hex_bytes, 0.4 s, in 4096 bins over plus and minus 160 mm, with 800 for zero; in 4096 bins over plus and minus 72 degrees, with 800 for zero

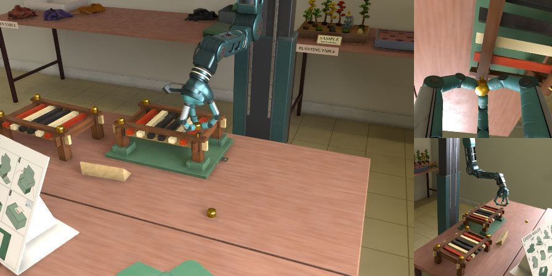R -32 574 1139, 0 100 0, 67 0 75, 21, tips 0 -21 135, 15 9 136, -16 9 135. Base. Camera 1466, 0 47 88, 100 0 0

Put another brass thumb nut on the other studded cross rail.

7F37DE8A9800800800F4B8008008008007F38017EE7E77F6800800800
